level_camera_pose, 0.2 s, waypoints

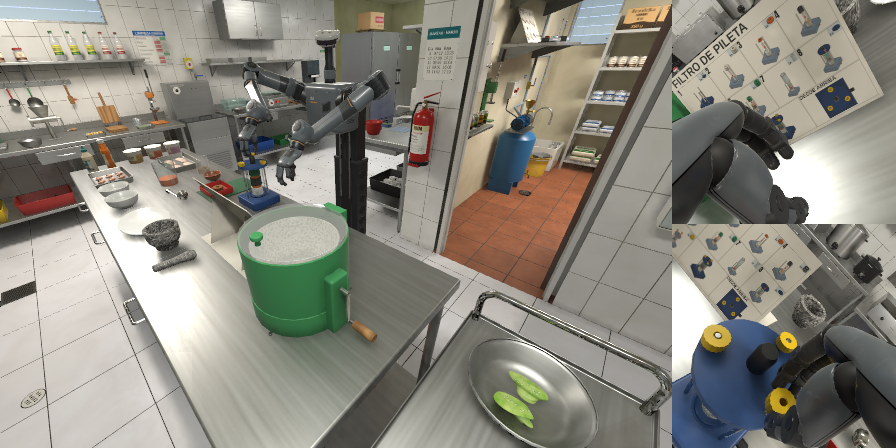R -438 407 1390, 1 100 0, -44 1 -90, 21, tips 17 27 123, 25 65 125, 6 65 124, -14 43 56. L -226 461 1152, 0 100 1, 57 0 82, 40, tips 17 -19 123, 26 -75 125, 6 -75 124, -13 -40 66. Base. Camera 656, -2 51 86, 100 3 0
R391602598501600500456501410021t500500500i500500500m500500500r500500500 L443615538500600501557500582040t500500500i500500500m500500500r500500500 B500500500

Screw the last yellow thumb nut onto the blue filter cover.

R391603598501600500456501410006t502519495i499489497m500491497 L443615538500600501557500582041t501499500i500501500
